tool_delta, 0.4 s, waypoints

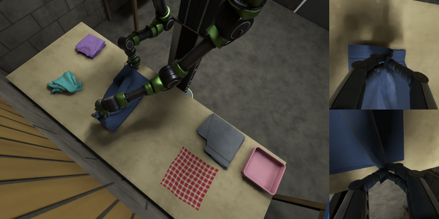R -147 1002 704, -16 96 21, -78 -25 57, 0, tips 0 -3 144, 12 11 146, -12 10 146. L -322 1024 322, -23 95 -22, -80 -6 59, 0, tips 0 15 143, 12 -2 147, -12 -2 146. Base. Camera 1113, 8 93 35, 100 -8 0

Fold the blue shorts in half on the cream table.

R500499499500500500500t500522487i500481491m500482491 L501499500t500480491i500518490m500517491 B500500500
